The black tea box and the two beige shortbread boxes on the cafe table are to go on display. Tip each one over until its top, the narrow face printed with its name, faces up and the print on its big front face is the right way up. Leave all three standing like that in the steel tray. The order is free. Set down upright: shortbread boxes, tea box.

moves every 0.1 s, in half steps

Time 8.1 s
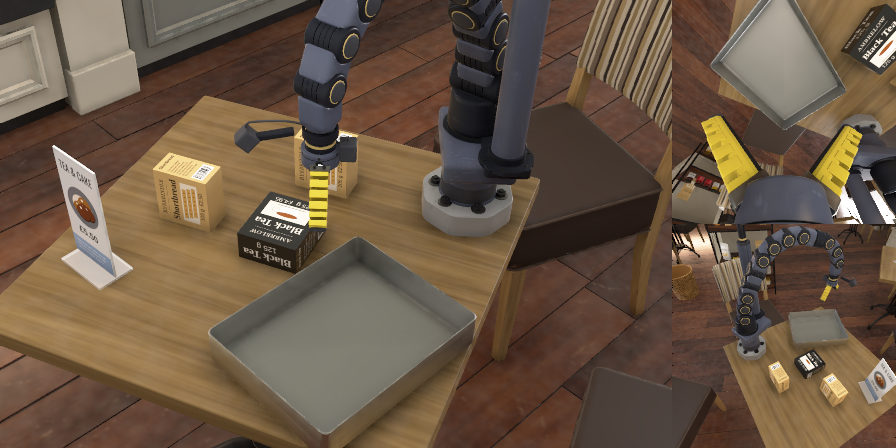C541 R496683478500600501504499600088e522610511

hold
R488504509498502499500
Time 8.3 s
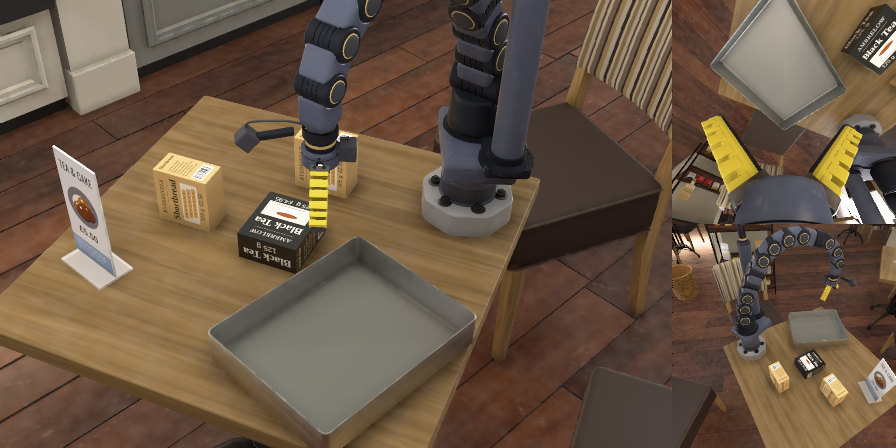C541 R496683478501600501505499600088e522610511

R472512524498504496500
R452520541499506494500
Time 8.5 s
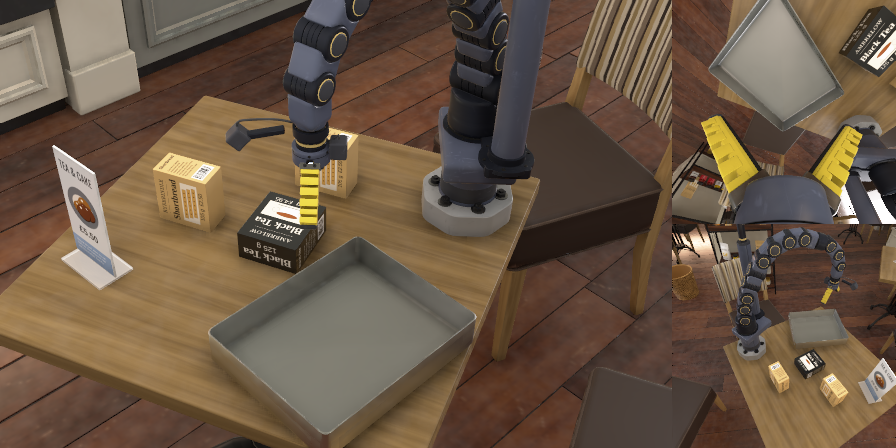C541 R492685481502600500506500600088e520610513

R434526555499510492500
R423530567498512489500
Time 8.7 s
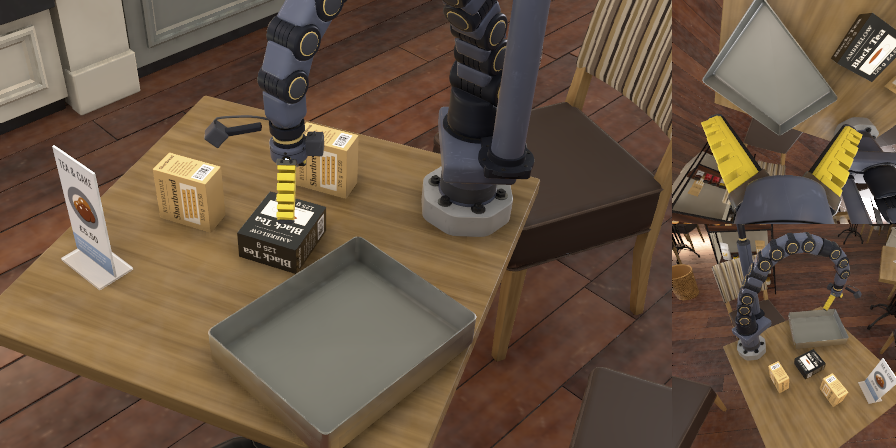C541 R485688488506600499511500599088e513612516

R416532577498512489500
R414532586498512489500
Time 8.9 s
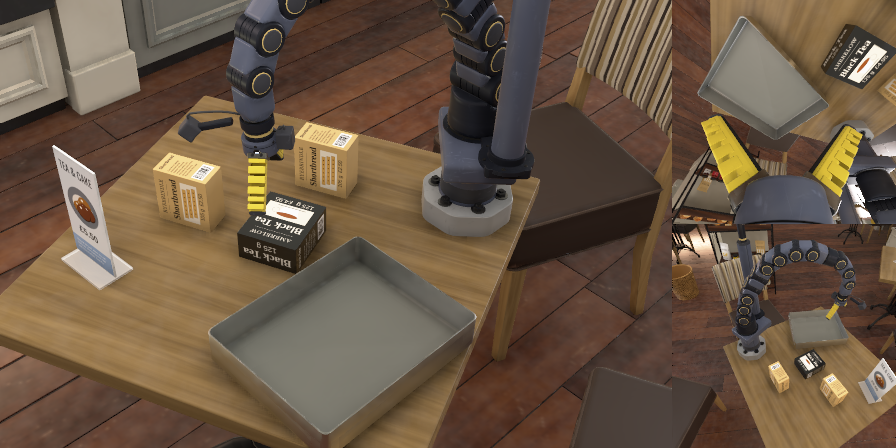C541 R475691496510599498515501599088e504615522

R418532591500512487500
R421532593500512487500
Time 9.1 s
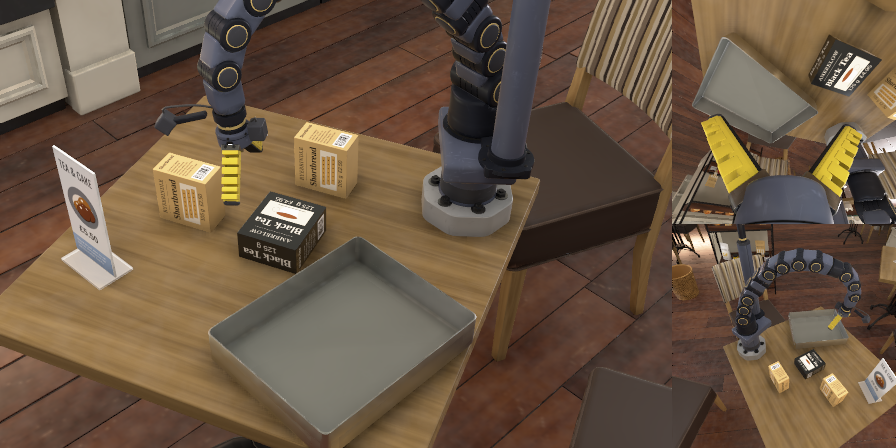C541 R467695506516599497520500598088e496619528

R422530594498512489500
R430532597497512488500
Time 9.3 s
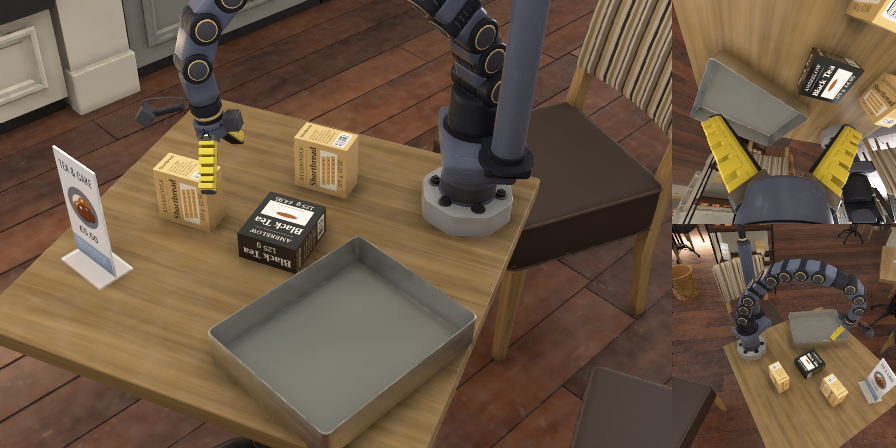C541 R459698517520598495524500597088e488623535

R433532600497512488500
R435534601497512490500
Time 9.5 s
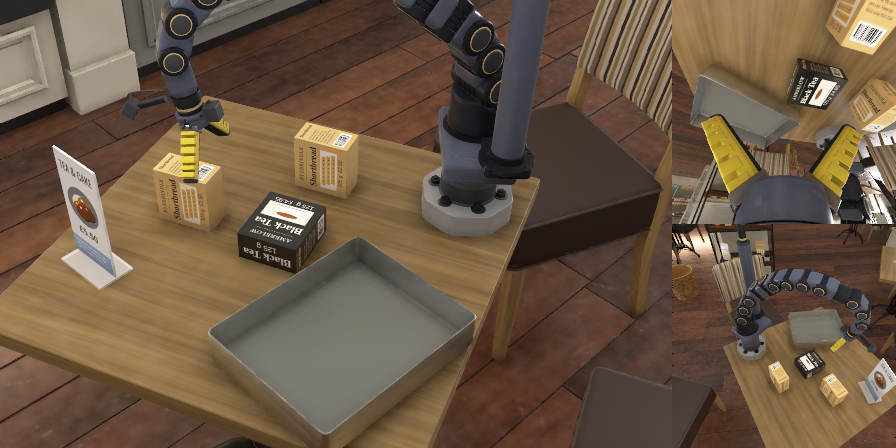C541 R452701527524597493528500596088e481629542

R436536602497512490500
R438544601497512490500
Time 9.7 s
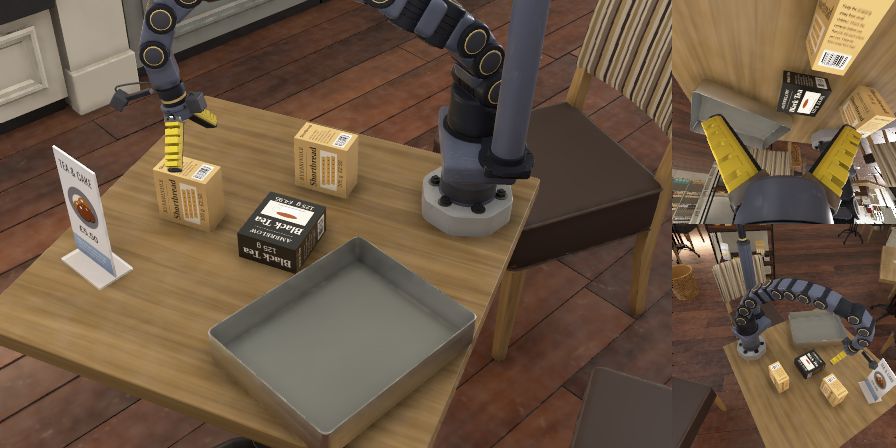C541 R445705538528596490533500594088e475635548

R440546597499512492500
R446550589499510492500e445578554
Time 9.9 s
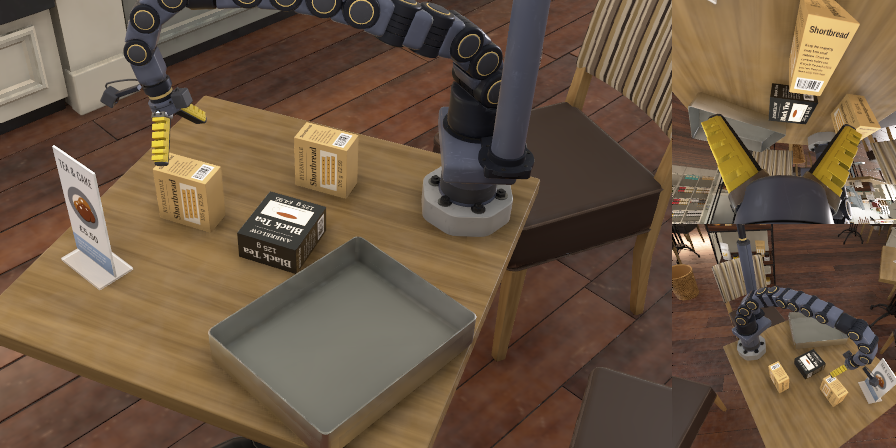C541 R438710549530595488537500593088e469644553

R454554578498508493500e449574565
R469550552498504496500e465562554
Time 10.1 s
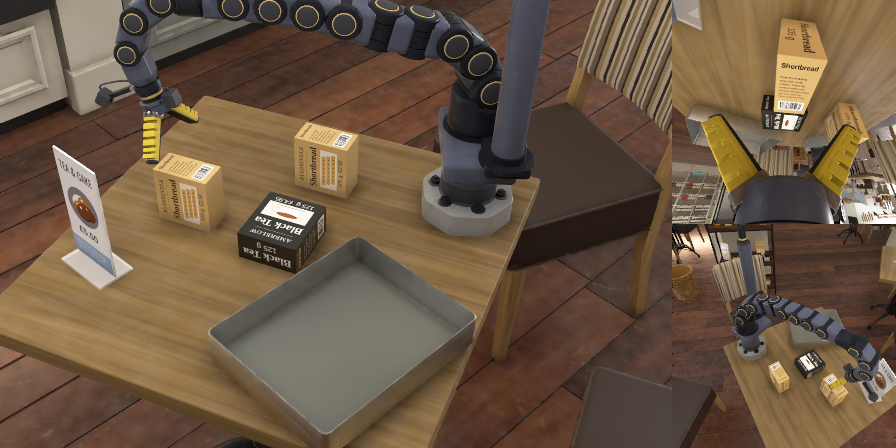C541 R434716556533594487539500592088e464652560

R483546530498502499500
R493530512498502499500
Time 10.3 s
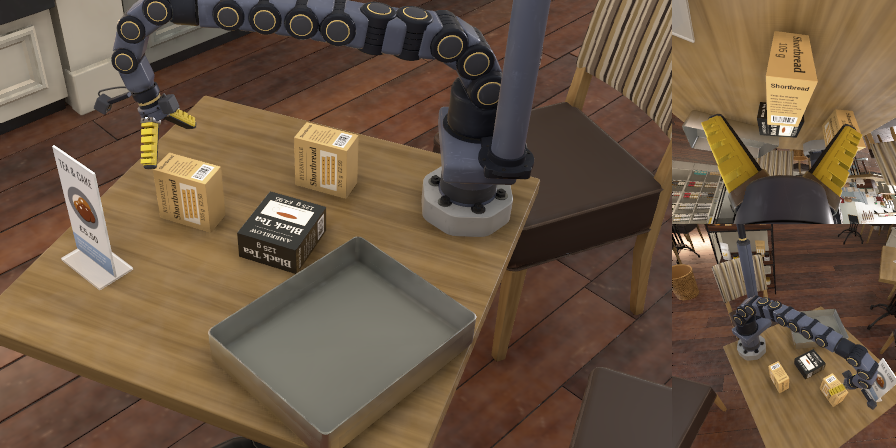C541 R433721559533593486539500592088e461658563

R496512505
hold
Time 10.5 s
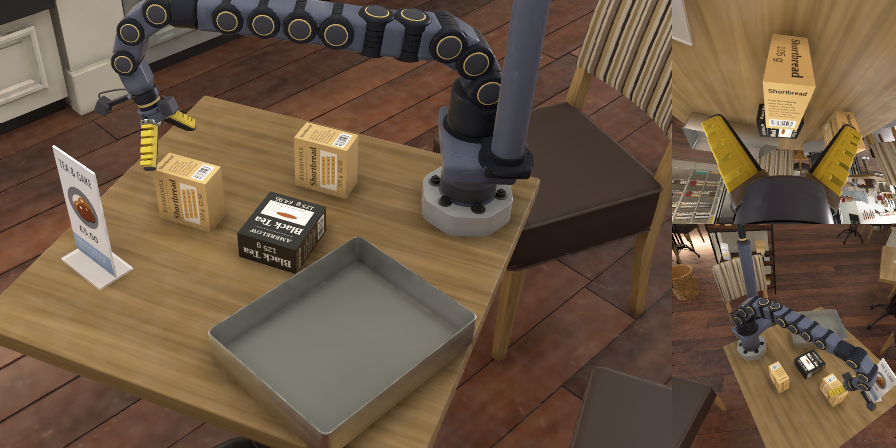C541 R432721559533593486540500592088e461660564

hold
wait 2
R502522501
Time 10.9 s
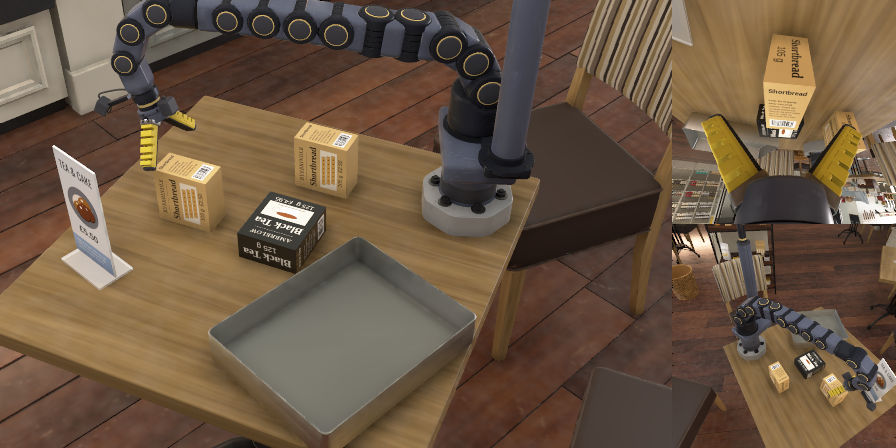C541 R432721559533593486540500592088e461660564

R503544502
R503554502
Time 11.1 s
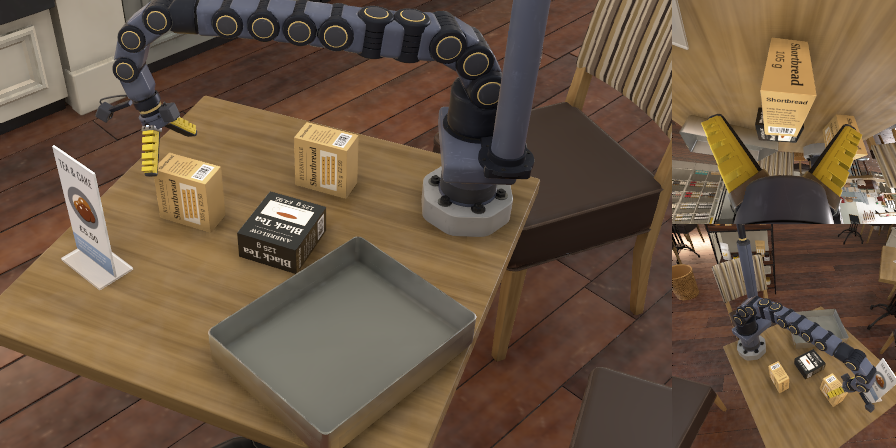C541 R432726559533593486540500592088e460662564

R502554501
R502544501
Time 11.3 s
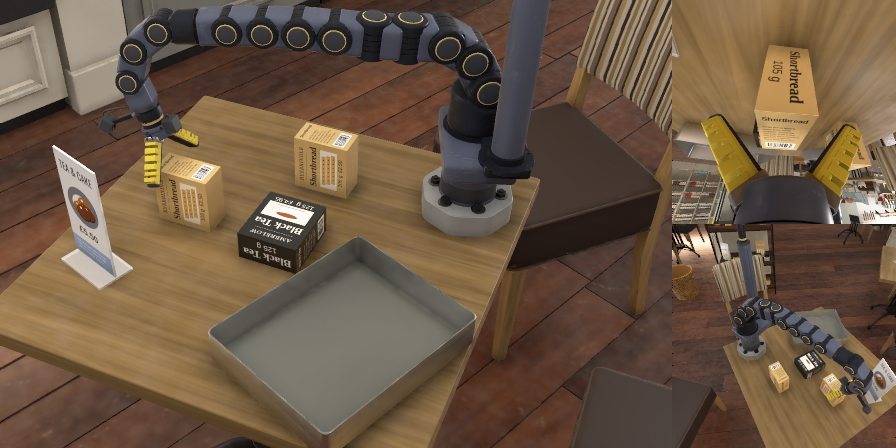C541 R433732560533593486540500592088e460667564

R500530500
R500516500
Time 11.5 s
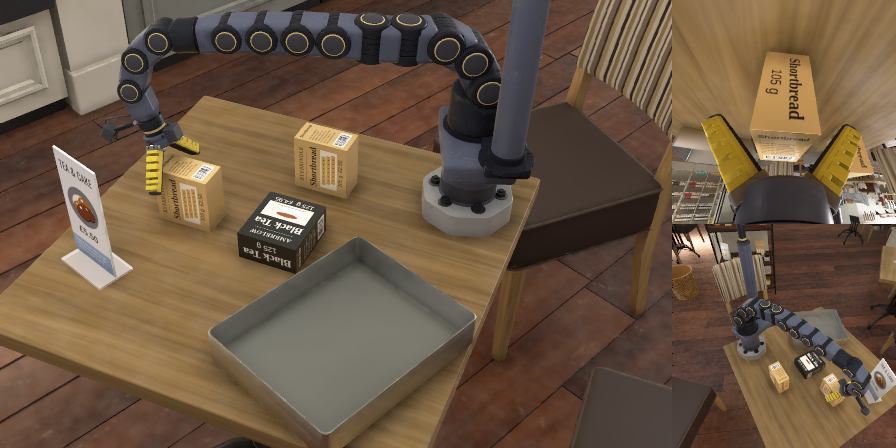C541 R433735560533593486540500592088e460669564

R500506500
hold
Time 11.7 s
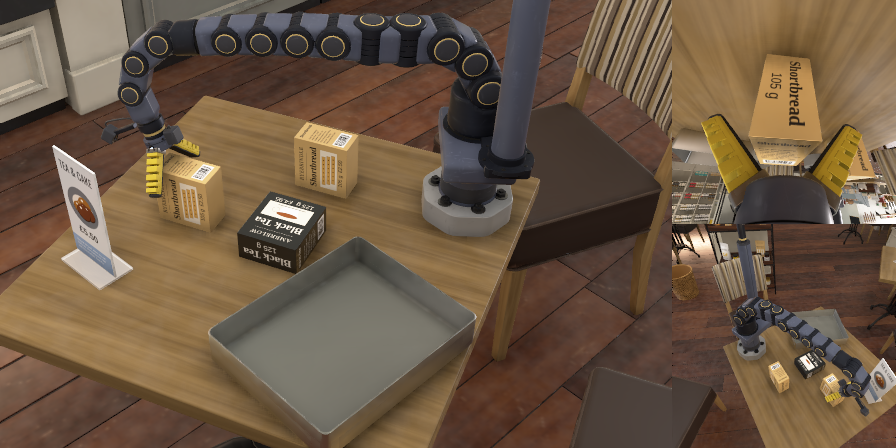C541 R433736560533593486540500592088e460670564

hold
R500500500500500500460
R500500500500500500460
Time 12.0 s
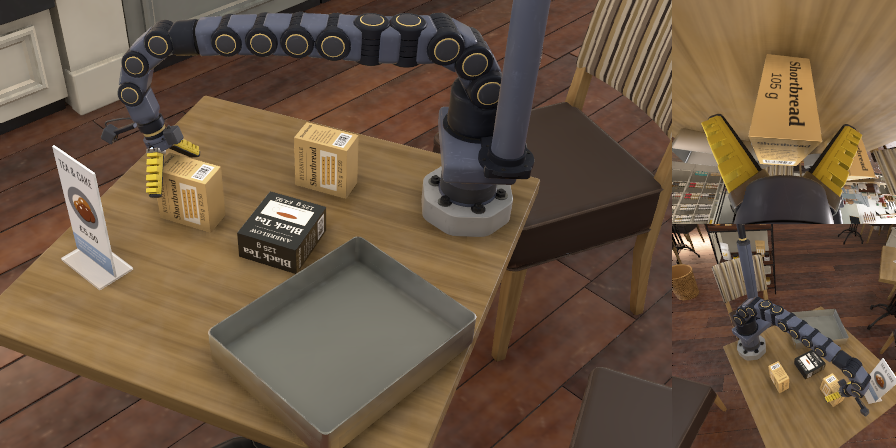C541 R433736560533593486540500592085e460670564

R500500500500500500460
R500500500500500500460
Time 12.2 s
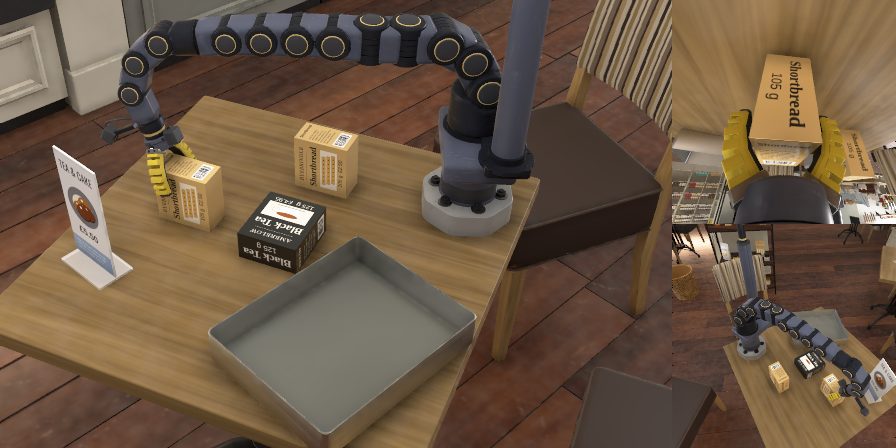C541 R433736560533593486540500592059e460670564

R500500500500500500490
R500498500500500500490
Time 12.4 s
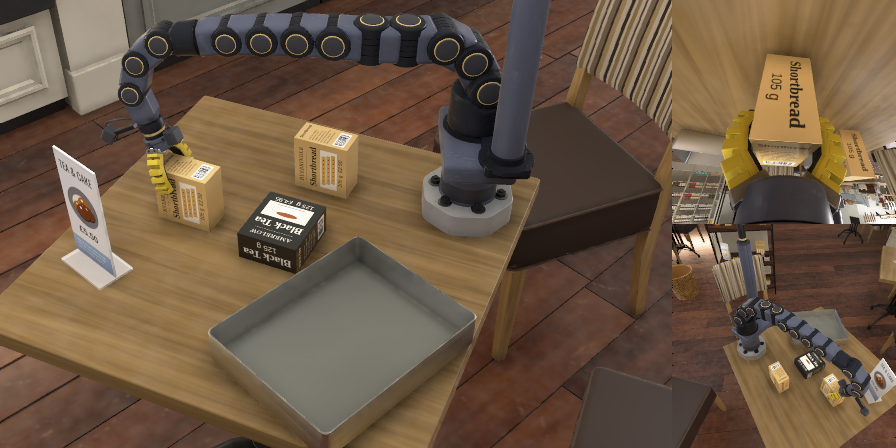C541 R433736560533593486540500592055e460670564

R500498500500500500490
R500500500500500500490
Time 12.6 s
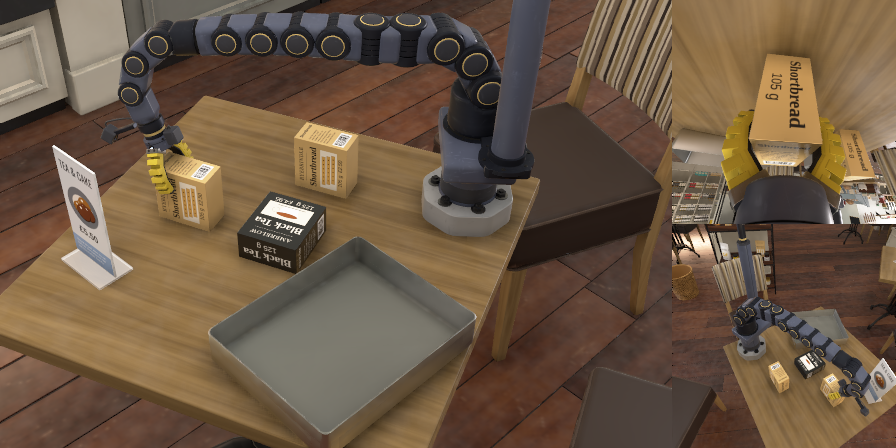C541 R433736560533593486540500592054e460669564

hold
hold
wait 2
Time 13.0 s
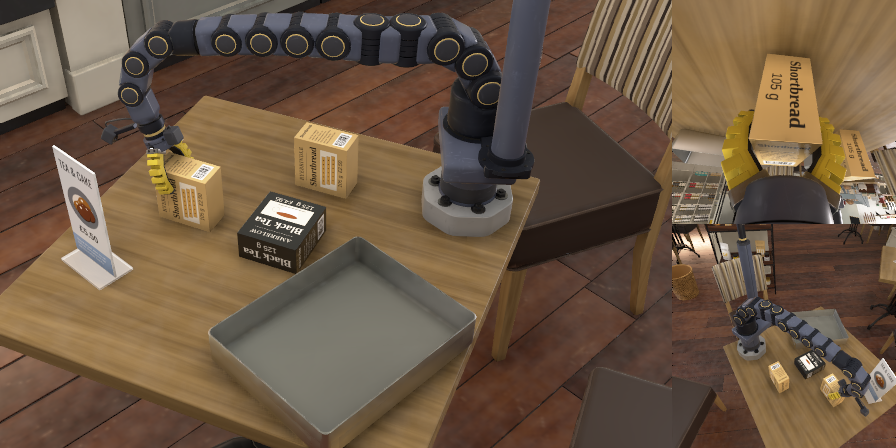C541 R433736560533593486540500592054e460670564

R501478498
R502452494502500501500
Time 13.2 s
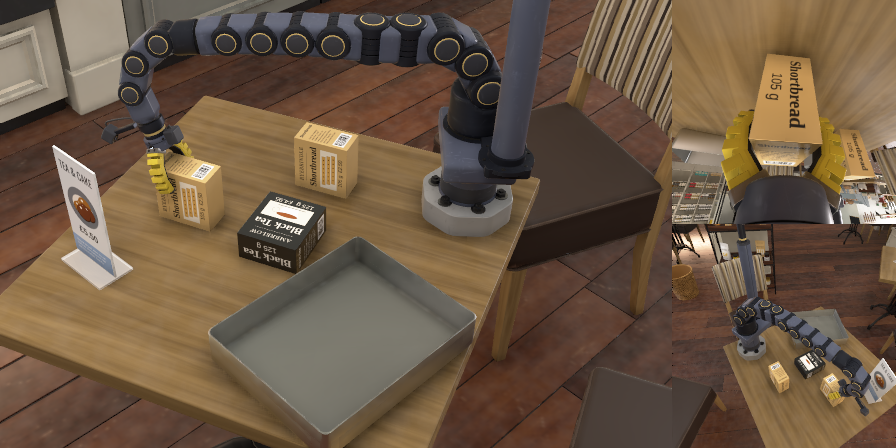C541 R433735560533593486540500592054e460668564

R506428482502502507500
R513416470504504511500
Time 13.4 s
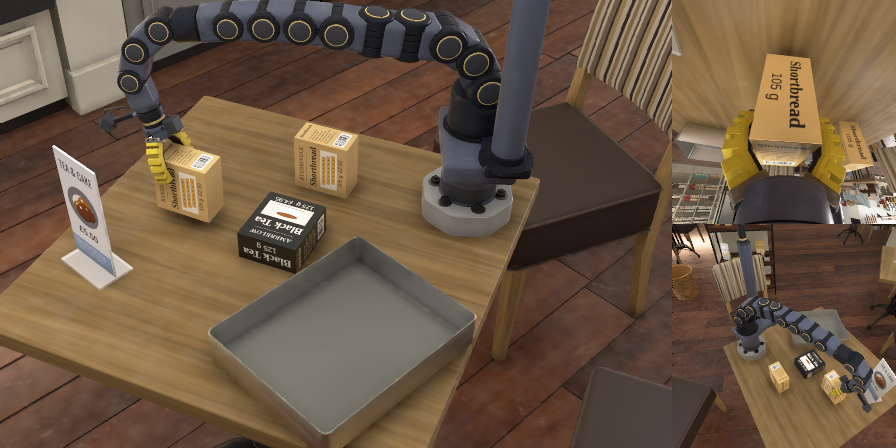C541 R433728558531594486540500591054e461660563

R524414448506504515500
R533420429510506520500
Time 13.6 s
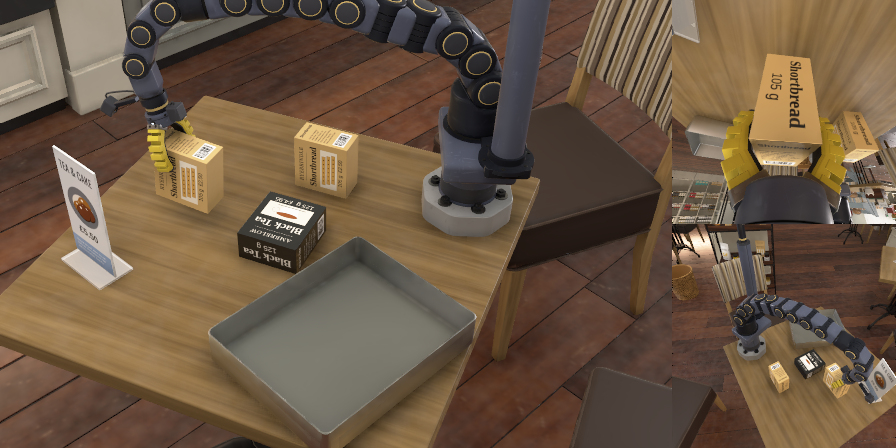C541 R436718553525596488542500591054e466648559

R540434415514508525500
R546448407514508528500
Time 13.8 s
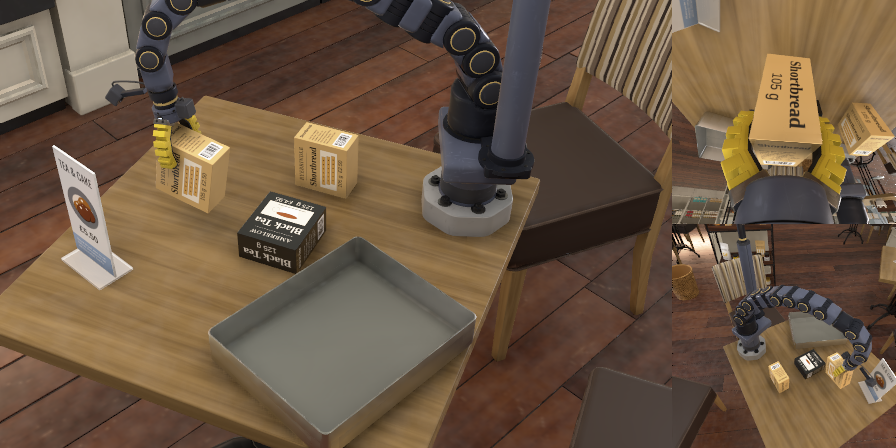C541 R440711544516599493545499589054e473636553

R552460399515510531500e580430425
R557470400518514533500e586444414
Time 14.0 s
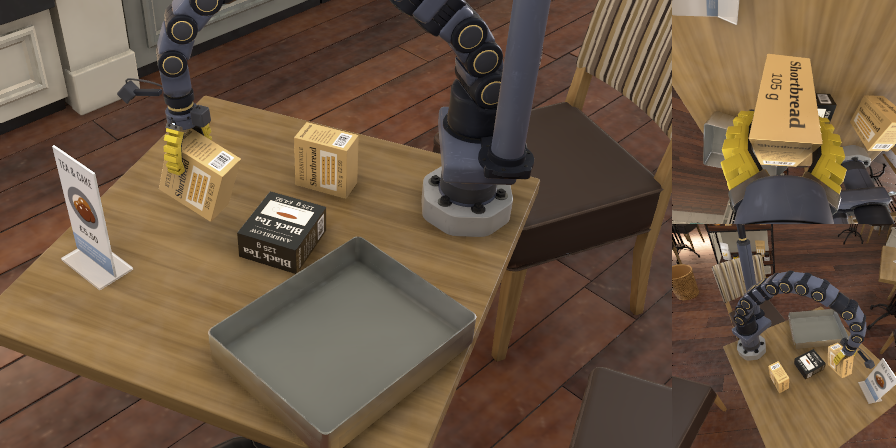C541 R445707534504600499548499588054e482629545

R564476398519516534500e594456390
R565482409523518537500
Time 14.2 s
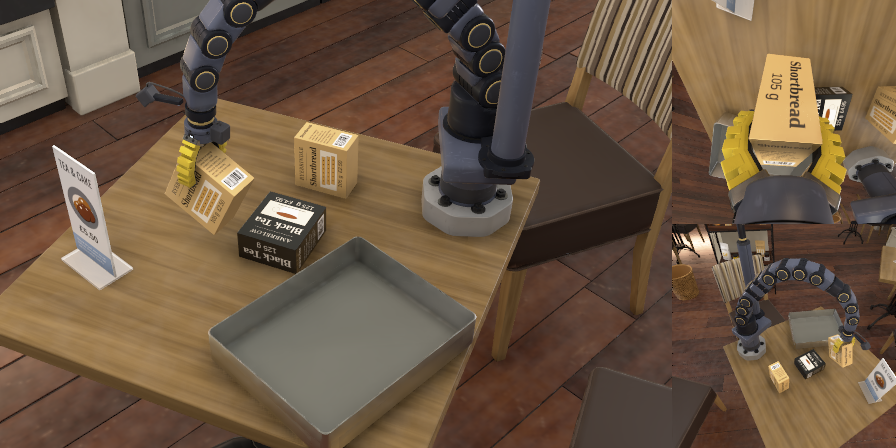C541 R452704523491599506553500585054e492623533

R570490413525520536500
R572494416527520537500
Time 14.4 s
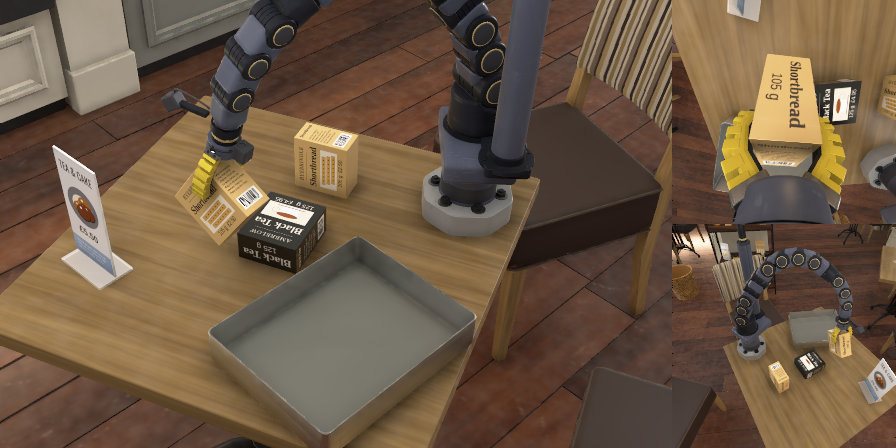C541 R459703513478596517559499581054e504623519

R575502426530518537500
R576506432530516537500
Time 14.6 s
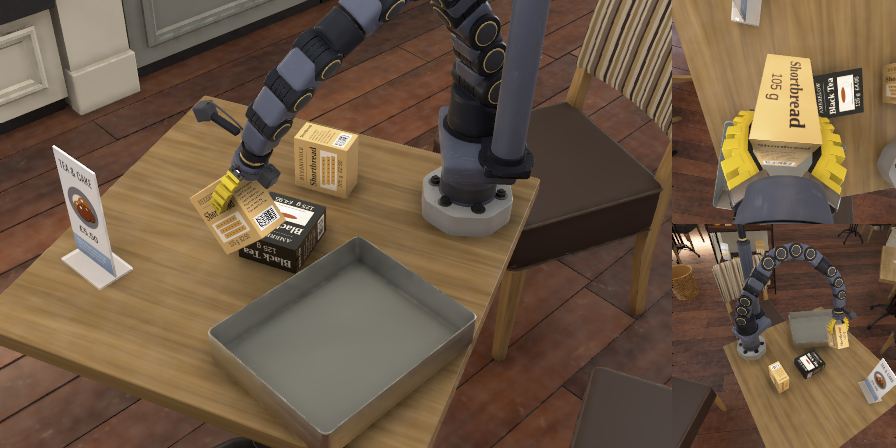C541 R467703505466589530564499577054e518627505

R576510434531514535500
R580516440534512535500e596574432
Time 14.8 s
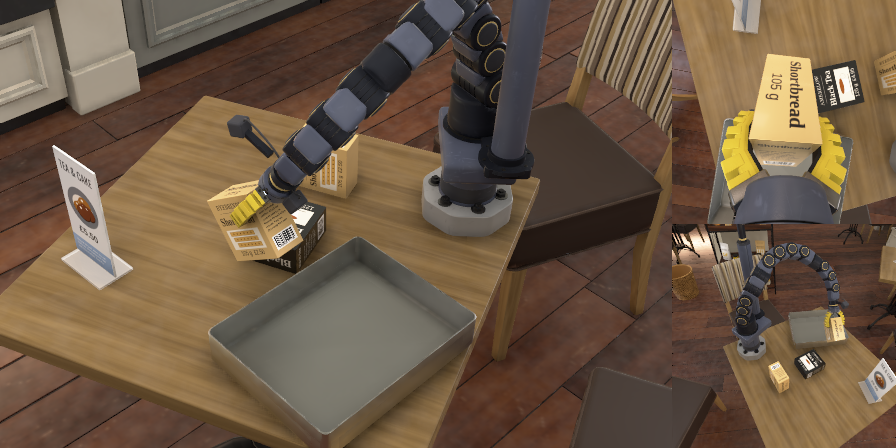C541 R475704498456580542568500573054e531634496

R582522444535510536500e573574439
R578528448535508536500e550576443
